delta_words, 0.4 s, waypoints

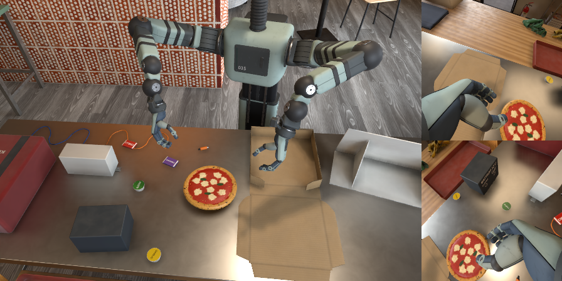R -172 790 793, 70 54 -47, -66 74 -13, 36, tips 13 15 105, 18 64 105, 3 64 105, -10 64 102. L 132 773 672, -80 59 6, -42 -63 65, 36, tips 13 -15 104, 18 -64 105, 3 -64 106, -10 -64 102. Base. Camera 1016, -3 71 71, 100 4 0

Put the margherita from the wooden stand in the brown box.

R right 12 down 70 near 34 tipaway 15 cw 1 tipright 15 close 1t500500500i500500500m500500500r500500500 L left 15 down 82 near 21 tipaway 27 ccw 3 tipleft 3 close 1t500500500i500500500m500501499r500500500 B500500500
